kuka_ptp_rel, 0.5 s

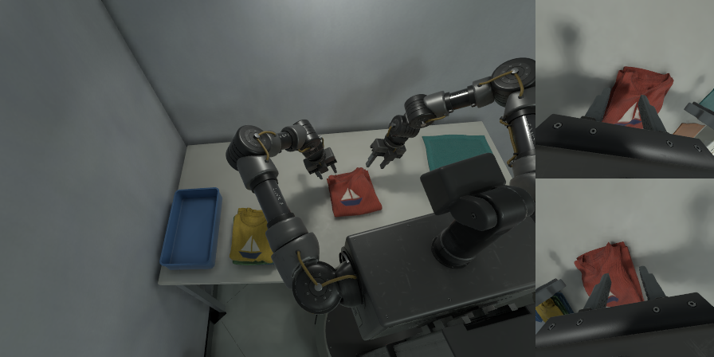R joints 105 25 -125 105 -40 9 1, 523 -127 93, 3 32 -95, -20 -93 -32, 50. L joints 104 14 -126 94 -38 16 -8, 544 63 91, -3 -32 -95, -1 -95 32, 50. Torso joints 700. Base. Camera -79 304 1074, 56 -1 -83, -22 -97 -14

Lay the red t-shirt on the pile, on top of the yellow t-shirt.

R: PTP_REL {A1 -0.01, A2 0.37, A3 -0.09, A4 1.14, A5 0.65, A6 -0.95, A7 -3.01}
L: PTP_REL {A1 0.27, A2 0.46, A3 -0.32, A4 1.45, A5 0.69, A6 -0.77, A7 -2.84}
